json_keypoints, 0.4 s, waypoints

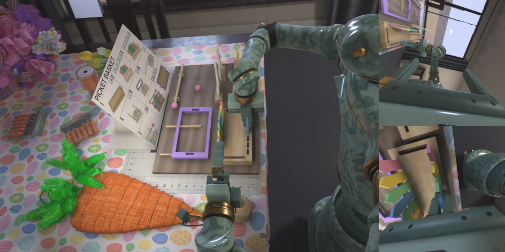R 438 -152 90, 0 -1 -100, -100 -1 0, 6. L 484 159 304, 0 -100 0, 1 0 100, 110. Base. Camera 390 654 1011, 20 -64 -74, -98 -11 -16
{"right": {"points": [438.5, -151.4, 209.8, 450.9, -151.9, 89.7, 425.3, -152.1, 89.8]}, "left": {"points": [484.7, 279.3, 304.2, 485.1, 159.2, 369.0, 483.3, 159.4, 239.0]}, "base": [0.0, 0.0, 0.000]}

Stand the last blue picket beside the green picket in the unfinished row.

{"right": {"points": [438.9, -151.4, 209.0, 460.3, -151.9, 89.0, 416.7, -152.1, 89.1]}, "left": {"points": [484.6, 279.5, 304.2, 485.0, 159.5, 369.1, 483.3, 159.6, 239.1]}}
